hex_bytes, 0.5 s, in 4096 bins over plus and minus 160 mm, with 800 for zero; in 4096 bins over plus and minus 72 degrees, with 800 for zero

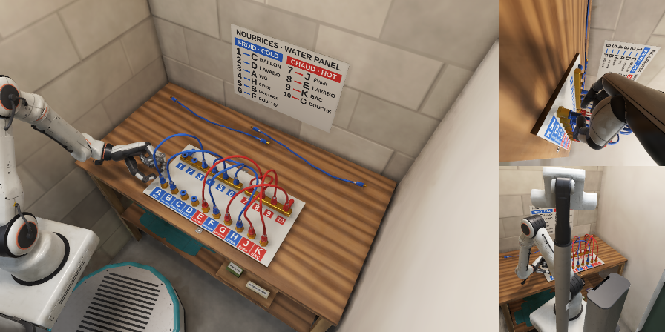R -356 1045 728, 68 51 -52, 63 -5 78, 9, tips 22 45 155, 25 88 157, 9 62 97, -14 58 84, -31 57 76. Base. Camera 1124, 0 80 59, 100 0 0

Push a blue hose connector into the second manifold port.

A02AC955E6BEA53807EDC8008008008008008008018058458028018538037F9837800800800
